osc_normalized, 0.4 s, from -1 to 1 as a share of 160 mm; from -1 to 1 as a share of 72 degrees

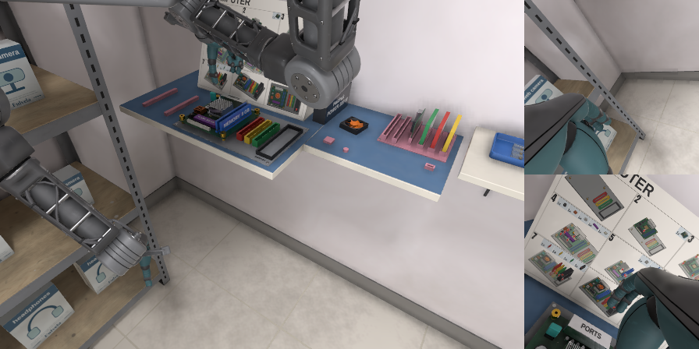R 468 -36 1008, 3 -1 -100, 88 -47 3, 69, tips 15 5 124, 24 88 126, 6 89 125, -10 40 66. L 75 111 632, -1 0 -100, -88 -48 1, 96, tips 15 12 123, 21 -106 124, 4 -106 125, -13 -107 122. Camera -371 -267 1364, 76 11 -64, 15 -99 0

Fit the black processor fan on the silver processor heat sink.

[-0.185, -0.525, 0.043, 0.000, 0.006, -0.040, -0.45, 0.000, 0.000, 0.000, 0.000, 0.000, 0.000, 0.000, 0.000, 0.000, 0.000, 0.000, 0.000, 0.000, 0.000, 0.000, 0.000, 0.000, 0.000, -1.00, 0.000, 0.000, 0.000, 0.000, 0.000, 0.000, 0.000, 0.000, 0.000, 0.000, 0.000, 0.000]
